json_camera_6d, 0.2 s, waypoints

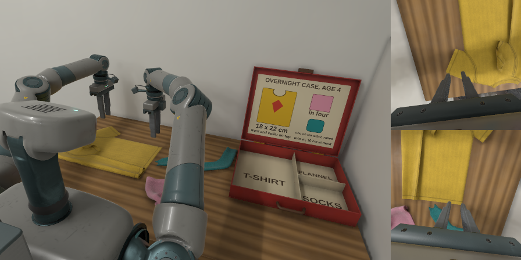R -182 12 1120, -6 88 47, 28 -44 85, 30. L -456 -80 1252, -6 88 47, -28 44 -85, 33. Base. Camera 651, 6 -88 -48
{"right": {"position": [-0.182, 0.012, 1.120], "rotation": [-0.958, -0.185, 0.221, 0.282, -0.440, 0.853], "gripper": 0.030}, "left": {"position": [-0.456, -0.080, 1.252], "rotation": [0.957, 0.184, -0.222, -0.282, 0.436, -0.855], "gripper": 0.033}, "base": [0.000, 0.000, 0.000]}

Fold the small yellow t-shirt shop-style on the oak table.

{"right": {"position": [-0.181, 0.046, 1.145], "rotation": [-0.958, -0.185, 0.220, 0.281, -0.442, 0.852], "gripper": 0.030}, "left": {"position": [-0.456, -0.048, 1.278], "rotation": [0.957, 0.185, -0.222, -0.282, 0.440, -0.853], "gripper": 0.033}, "base": [0.000, 0.000, 0.000]}
